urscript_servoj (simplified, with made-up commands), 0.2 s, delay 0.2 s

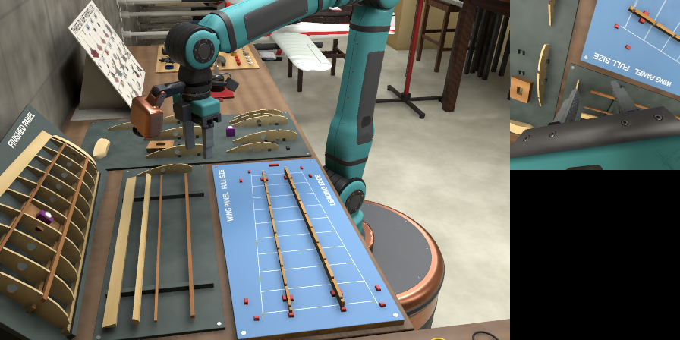R joints -27 -12 114 1 77 -4, 480 215 69, 0 1 -100, -51 86 1, 57. Camera 536 1162 538, -16 -86 -49, -98 19 0
servoj([-0.4674, -0.2050, 1.9956, 0.0132, 1.3448, -0.0747])
rq_move(122)

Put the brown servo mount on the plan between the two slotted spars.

servoj([-0.2827, -0.1893, 1.9818, -0.0003, 1.3444, 0.0715])
